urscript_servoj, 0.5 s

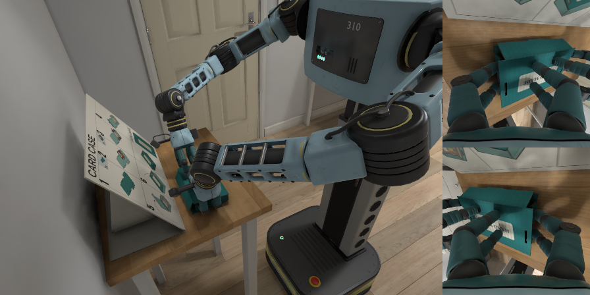R joints 53 37 -64 80 -95 70 -57, 526 -114 43, 1 48 -87, -1 -87 -48, 48, tips 18 -32 131, 19 32 131, -19 32 131, -19 -32 131. L joints 79 21 -104 71 -71 49 -51, 526 -6 44, -1 -48 -87, -1 -87 48, 48, tips 19 32 130, 19 -33 131, -19 -33 131, -19 32 131. Torso joints 753. Base. Camera 647 483 572, -29 -75 -60, -91 41 -8
servoj([0.9189, 0.6479, -1.1098, 1.3935, -1.6538, 1.2139, -1.0035]) # right
rq_move(145) # right
set_thumb([0.018, -0.032, 0.131]) # right
set_index([0.019, 0.032, 0.131]) # right
set_middle([-0.019, 0.032, 0.131]) # right
set_ring([-0.019, -0.032, 0.131]) # right
servoj([1.3806, 0.3684, -1.8161, 1.2465, -1.2318, 0.8549, -0.8873]) # left
rq_move(144) # left
set_thumb([0.019, 0.032, 0.130]) # left
set_index([0.019, -0.033, 0.131]) # left
set_middle([-0.019, -0.033, 0.131]) # left
set_ring([-0.019, 0.032, 0.131]) # left
set_torso([0.753])
set_base([0.000, 0.000, 0.0000])

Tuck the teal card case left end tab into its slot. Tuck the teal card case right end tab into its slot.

servoj([0.9081, 0.6286, -1.1162, 1.3560, -1.6569, 1.1970, -1.0274]) # right
rq_move(148) # right
set_thumb([0.019, -0.032, 0.131]) # right
set_index([0.019, 0.031, 0.131]) # right
set_middle([-0.019, 0.030, 0.132]) # right
servoj([1.3578, 0.3463, -1.8240, 1.2014, -1.2175, 0.8432, -0.9194]) # left
rq_move(150) # left
set_thumb([0.018, 0.032, 0.131]) # left
set_index([0.019, -0.030, 0.131]) # left
set_middle([-0.019, -0.030, 0.131]) # left
set_torso([0.755])
set_base([0.000, 0.000, 0.0002])
